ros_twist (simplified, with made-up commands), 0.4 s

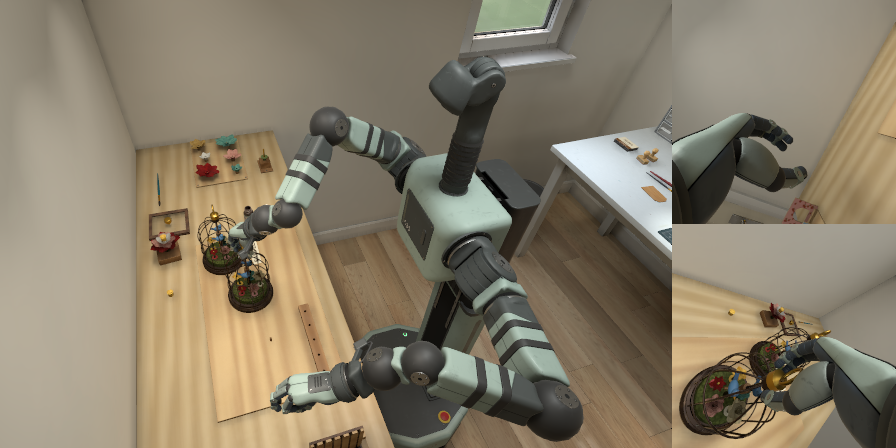R 553 -150 210, -1 -1 -100, 56 -83 0, 31, tips 13 17 105, 20 61 105, 5 61 106, -9 34 55. L 532 330 302, 41 2 -91, -88 27 -39, 32, tips 12 -17 104, 20 -62 105, 6 -62 105, -8 -33 55. Base. Camera 579 655 1113, -24 -66 -71, -95 30 4

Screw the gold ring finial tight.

right_twist: {linear: {x: -0.006, y: -0.006, z: 0.002}, angular: {x: 0.03, y: 0.00, z: 2.04}}
right_gripper: {position: 0.031}
right_thumb: {thumb_x: 0.000, thumb_y: 0.000, thumb_z: 0.000}
right_index: {index_x: 0.000, index_y: 0.000, index_z: 0.000}
right_middle: {middle_x: 0.000, middle_y: 0.000, middle_z: 0.000}
right_ring: {ring_x: 0.000, ring_y: 0.000, ring_z: 0.000}
left_twist: {linear: {x: -0.002, y: -0.002, z: 0.001}, angular: {x: 0.00, y: 0.00, z: 0.00}}
left_gripper: {position: 0.032}
left_thumb: {thumb_x: 0.000, thumb_y: 0.000, thumb_z: 0.000}
left_index: {index_x: 0.000, index_y: 0.000, index_z: 0.000}
left_middle: {middle_x: 0.000, middle_y: 0.000, middle_z: 0.000}
left_ring: {ring_x: 0.000, ring_y: 0.000, ring_z: 0.000}
cmd_vel: {linear: {x: 0.000, y: 0.000}, angular: {z: 0.000}}
